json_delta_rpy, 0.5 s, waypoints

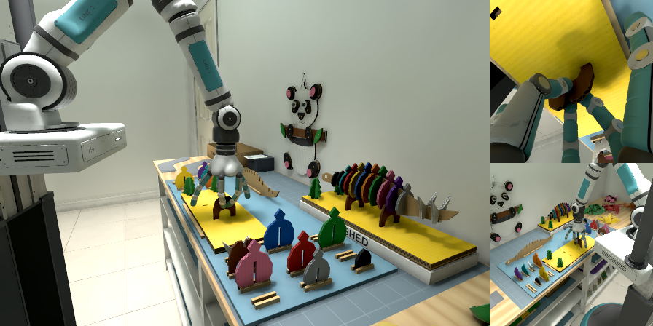R 467 90 76, -4 -1 -100, 32 -95 0, 9, tips 0 -12 146, 89 -29 145, 7 10 146, -8 9 147, -90 -29 145. Base. Camera 434 -670 371, 12 97 -22, 99 -13 -1

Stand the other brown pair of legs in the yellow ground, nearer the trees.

{"arm": {"position": {"x": -0.4, "y": -0.8, "z": 9.8}, "grip": 0.09, "thumb": {"thumb_x": 0.0, "thumb_y": -2.8, "thumb_z": 0.6}, "index": {"index_x": 18.0, "index_y": -6.1, "index_z": -11.5}, "middle": {"middle_x": 1.6, "middle_y": 1.2, "middle_z": 1.1}, "ring": {"ring_x": -0.7, "ring_y": 3.0, "ring_z": -0.4}, "little": {"little_x": -15.9, "little_y": -5.1, "little_z": -9.3}}}
